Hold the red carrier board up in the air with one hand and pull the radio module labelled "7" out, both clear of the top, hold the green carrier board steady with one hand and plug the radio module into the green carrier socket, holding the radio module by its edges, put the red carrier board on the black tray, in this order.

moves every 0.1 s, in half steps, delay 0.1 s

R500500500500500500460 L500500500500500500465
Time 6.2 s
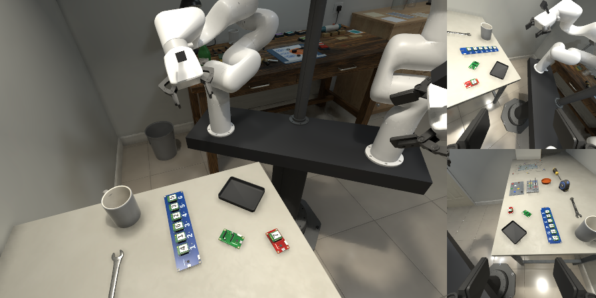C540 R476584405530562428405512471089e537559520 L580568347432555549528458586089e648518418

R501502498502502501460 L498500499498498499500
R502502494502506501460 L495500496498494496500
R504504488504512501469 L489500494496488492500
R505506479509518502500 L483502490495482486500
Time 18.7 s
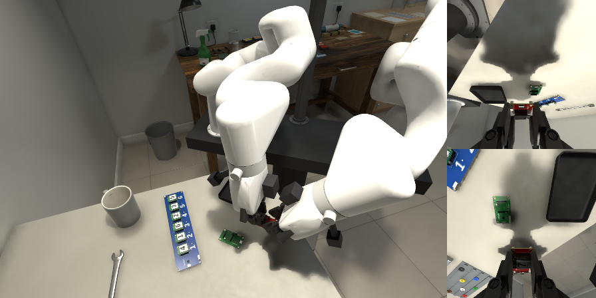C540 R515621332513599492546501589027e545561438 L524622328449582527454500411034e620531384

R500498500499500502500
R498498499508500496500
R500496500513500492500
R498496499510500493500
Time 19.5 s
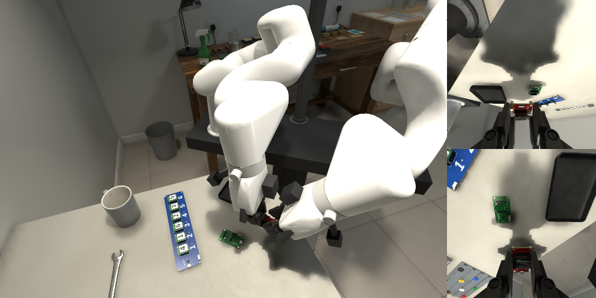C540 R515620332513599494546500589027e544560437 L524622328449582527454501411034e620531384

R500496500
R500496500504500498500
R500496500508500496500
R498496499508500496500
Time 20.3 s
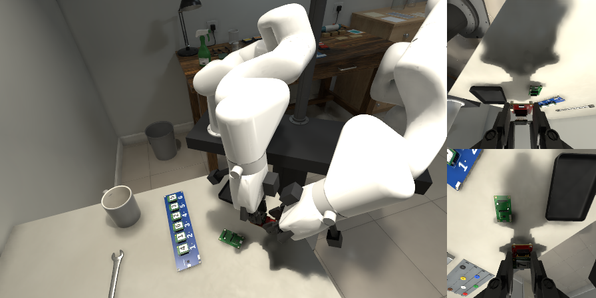C540 R515619332514599494546499589027e543559436 L524622328449582527454501411034e620531384

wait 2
R500500500
hold
R500496500
R500492500
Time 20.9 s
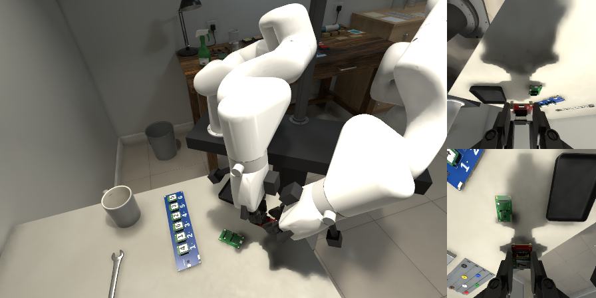C540 R515619332513599493546500589027e544559437 L523622328449582527454500411034e620531384

R497484500
R495480504 L500502500
R485482506e498498499 L500508500498500499500
R473492510 L500516500
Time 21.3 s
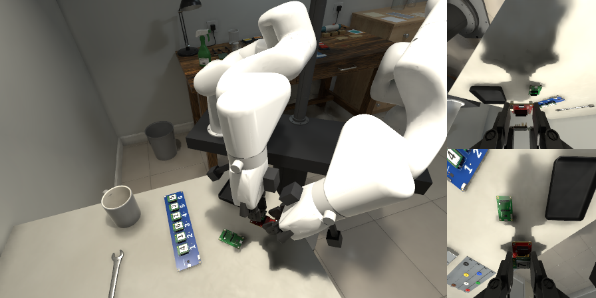C540 R514615333513599493546500589027e543558437 L523622328449582527454500411034e620531384

R458504509 L500526500
R446512510500502497500 L500534500
R438520506 L500540500
R430524508 L499544502
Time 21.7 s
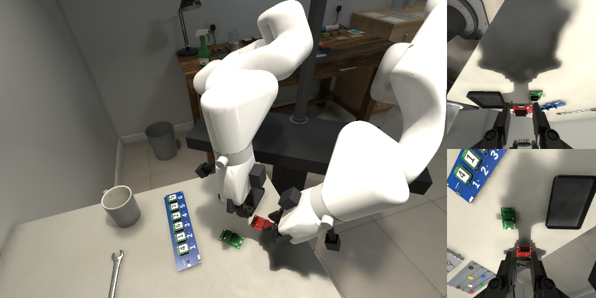C540 R505616335514599493546500589027e541558435 L524628328450582526454500411034e618532382

R427524508 L498544499
R428522506498500499500 L500542500
R441520506 L500532500
R456516505e490506483 L500524500
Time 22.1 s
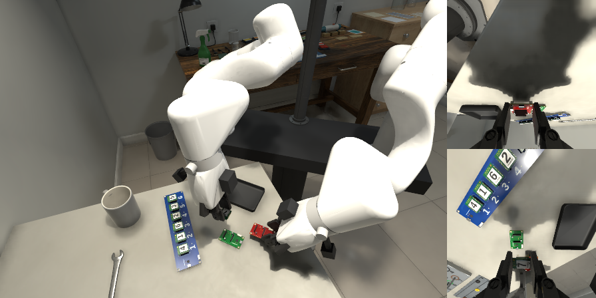C540 R490621336515599492546500589027e538558430 L523637328450582526454500411034e616535379

R473508503e496508489 L500516500498500499513
R486504499
R496500499
hold
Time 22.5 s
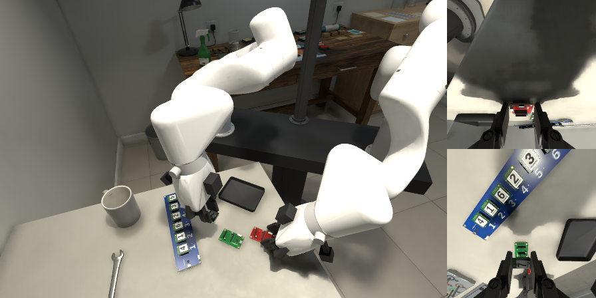C540 R485623337515599492546500589027e537559429 L523640328450583526454500411045e616536378

hold
hold
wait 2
L500492500
L500484500500500500507
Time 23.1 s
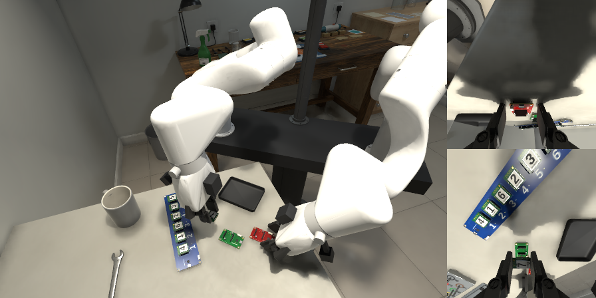C540 R485623336514599492546500589027e537559429 L523639328450583526454500411047e616536379

L498468499
L496460499
L478458499
L460470500502500501500
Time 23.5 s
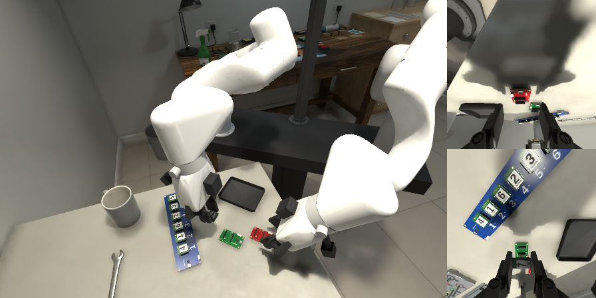C540 R485623337514599492546500589027e537559429 L523633328450583525454499411054e617534380

L437484501
L425494497
L427504498
L444508498
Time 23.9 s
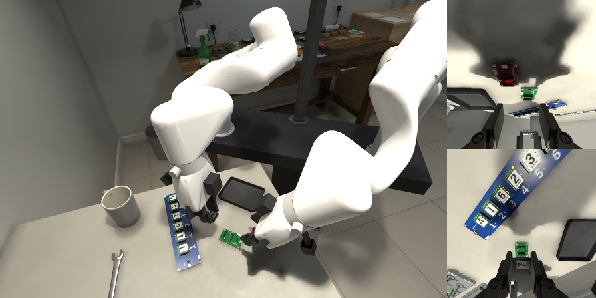C540 R485623336514599492546500589027e537559429 L509630328450582526454500411054e612537379

L468506496
L484504498
hold
hold
